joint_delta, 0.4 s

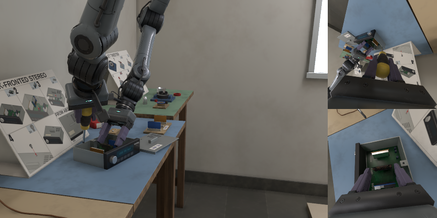R joints 28 23 -105 73 9 -14 -135, 303 22 868, 31 59 -74, 88 -47 0, 65. L joints 51 72 -113 103 -4 13 44, 318 272 1027, 22 -66 -71, 92 39 -8, 30. Torso joints 726. Base. Camera 88 1158 1262, 2 -97 -23, -100 -3 1

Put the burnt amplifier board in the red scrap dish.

R492484499465505517501500 L500500500500501501500470 B500500500
